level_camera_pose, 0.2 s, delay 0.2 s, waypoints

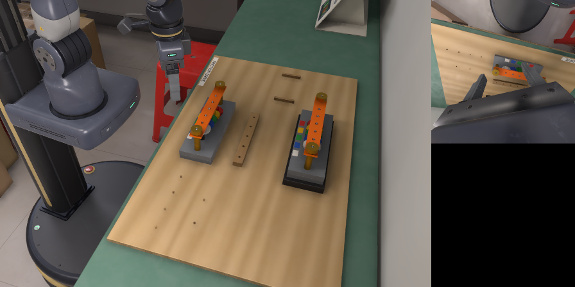R -95 506 711, 1 100 0, -22 0 98, 80. Base. Camera 1521, 0 70 72, 100 0 0
R476627428501600500478500598080 B500500500

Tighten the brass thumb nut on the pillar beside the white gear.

done
